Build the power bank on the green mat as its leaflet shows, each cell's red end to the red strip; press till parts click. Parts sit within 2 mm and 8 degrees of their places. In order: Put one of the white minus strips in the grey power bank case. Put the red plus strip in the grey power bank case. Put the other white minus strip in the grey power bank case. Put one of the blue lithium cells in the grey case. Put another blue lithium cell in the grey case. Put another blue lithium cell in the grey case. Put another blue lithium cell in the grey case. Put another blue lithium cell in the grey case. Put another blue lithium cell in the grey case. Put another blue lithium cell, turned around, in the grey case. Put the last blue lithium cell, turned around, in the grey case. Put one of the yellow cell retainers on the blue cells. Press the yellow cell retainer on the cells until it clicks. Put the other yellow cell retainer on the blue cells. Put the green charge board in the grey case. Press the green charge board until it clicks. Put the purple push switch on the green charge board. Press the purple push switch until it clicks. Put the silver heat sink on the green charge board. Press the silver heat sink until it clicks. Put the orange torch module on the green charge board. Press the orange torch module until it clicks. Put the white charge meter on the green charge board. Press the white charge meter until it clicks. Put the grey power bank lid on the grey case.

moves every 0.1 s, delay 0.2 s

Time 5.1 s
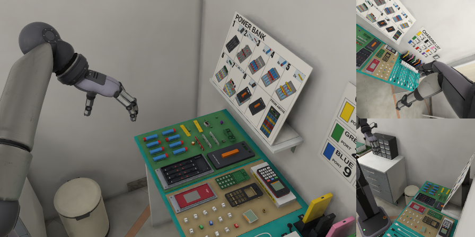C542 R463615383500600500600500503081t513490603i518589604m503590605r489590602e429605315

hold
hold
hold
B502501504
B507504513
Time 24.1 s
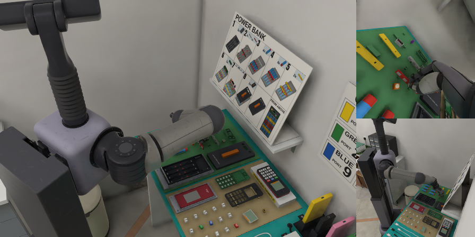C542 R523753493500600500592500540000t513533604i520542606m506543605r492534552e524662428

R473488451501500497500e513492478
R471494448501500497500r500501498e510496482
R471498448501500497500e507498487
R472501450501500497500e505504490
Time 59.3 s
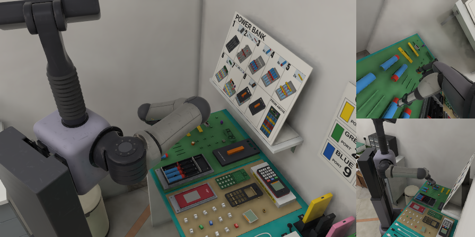C542 R490749503499600498592502540055t512493604i513585605m505537562r492534555e509666443

R498514525
R499510513
hold
hold
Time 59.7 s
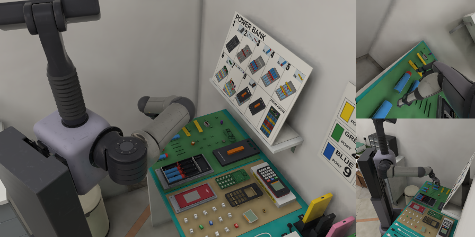C542 R489754514499600499592501540055t512493604i513585605m505537562r492534556e501672448

R499500499501500500500
hold
hold
R500506500t500504500i500497500
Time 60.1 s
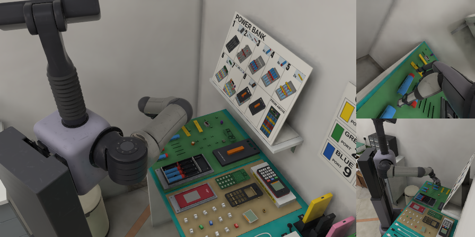C542 R489754514499600500592501540055t512493604i513585605m505537562r492534556e500672448

R500511500501500499500t500505500i500496500
R500510499i500496500
R500505499t500504500i500496500
Rt500504500i500495500
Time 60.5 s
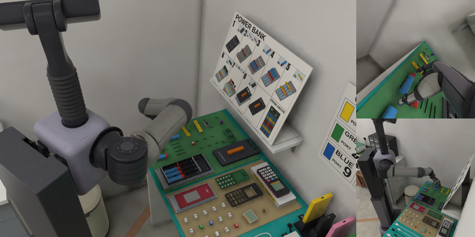C542 R489757514500600500592500540049t512498605i513581605m505537562r492534556e499674448

Rt500505500
Rt500504500i500496500
Rt500502500i500498500
Rt500508501i500491501m500500499r500500498
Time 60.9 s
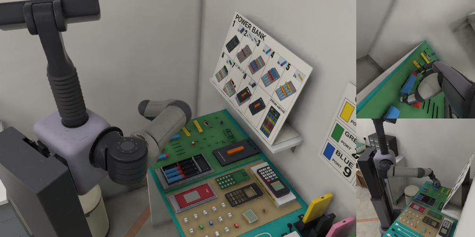C542 R489758514500600500592500540042t513502604i513577605m505537562r492534556e499674448

R499497499t501515500i501484500m500500497
R499488497t501518500i501482500r500500497
R500479492m500500497
R501475474i501483499m500500497r500500498
R501477455r500500498
R502483441m500500497r500500498e537480475
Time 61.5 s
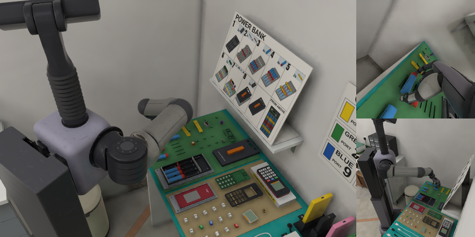C542 R489753512500600501591499540041t513503605i513575606m505537559r492534553e504669446

R503490435
R502496433t500518499m500500498r500500498
R502499432m500500498r500500498
R502500433
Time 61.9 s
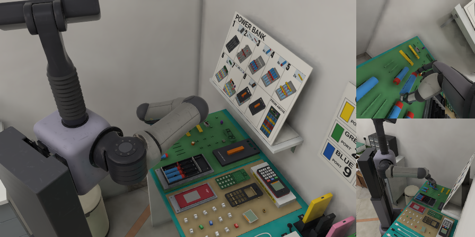C542 R490748492500600501591499540041t513502605i513574606m505537555r492534550e516663437

R502501437499501501500
R501504449t501518499m500501499r500501499
R500507463
R499506479
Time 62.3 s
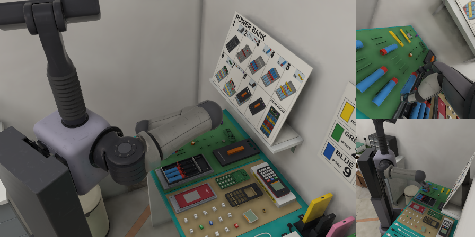C542 R491748469500600501592500540041t512503605i513575605m505537554r492534549e524661428

hold
Rr500501499
R500500500499500499500
hold
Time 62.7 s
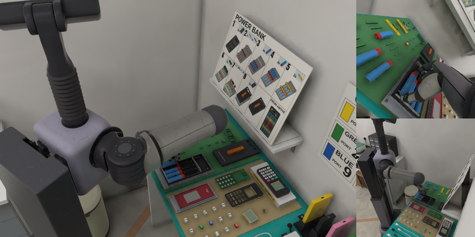C542 R491750461499600501592500540041t512503605i513575605m505538553r492535548e525662427

hold
hold
R500501501
R500502501
R500504501
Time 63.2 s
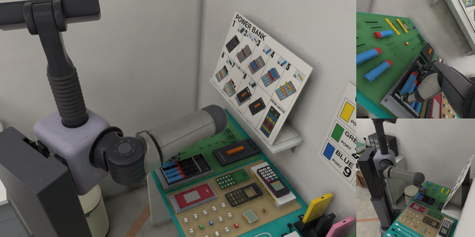C542 R492750461500600500592500540041t512503605i513575605m505538553r492536547e525662427

R500505500
R499505500e501508498
R499505500e500507499
R499505500
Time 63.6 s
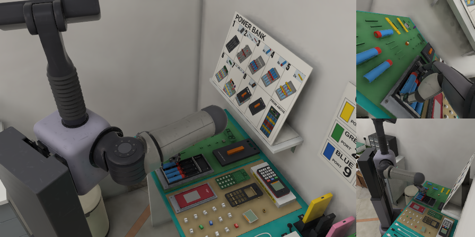C542 R492752461500600500592500540041t512503605i513575605m505538553r492536547e525663427

R500505500
R499505500
R499505500
R500500500
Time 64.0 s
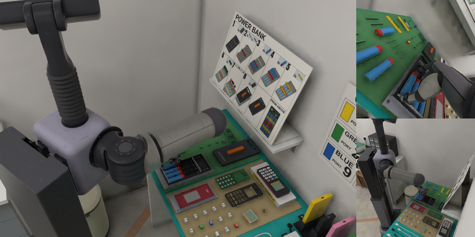C542 R492753461500600500592500540041t512503605i513575605m505538553r492536547e525665427

R500499500
hold
hold
hold
